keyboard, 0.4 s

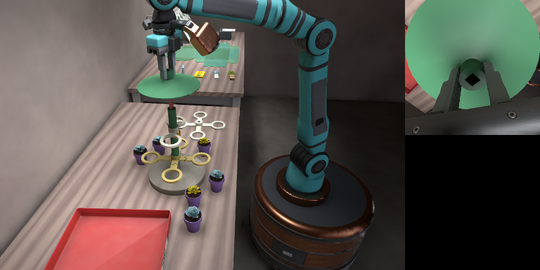R -112 326 831, 0 100 -1, 55 1 84, 31. Base. Camera 747, -1 56 83, 100 1 0

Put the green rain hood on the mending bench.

> a59 r2 w36 e2 x6
